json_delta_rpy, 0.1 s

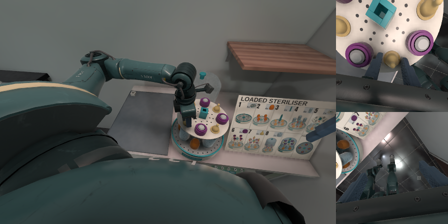R 404 -213 357, 0 0 -100, 0 -100 0, 110. L 373 150 218, 11 -14 -98, -77 -64 0, 39. Base. Head 36 49. Camera 92 46 596, 53 39 -75, 59 -80 0

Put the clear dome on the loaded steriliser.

{"left": {"position": {"x": 4.0, "y": 0.4, "z": 10.5}}}
